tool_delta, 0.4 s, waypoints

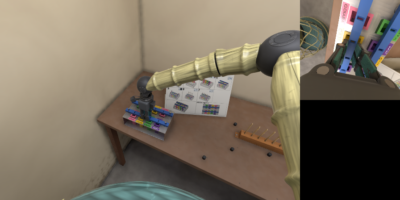R -22 663 536, -1 100 0, 42 0 91, 21. Base. Camera 780, 0 71 71, 100 0 0

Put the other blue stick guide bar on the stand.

R500500502500500500510 B500500500
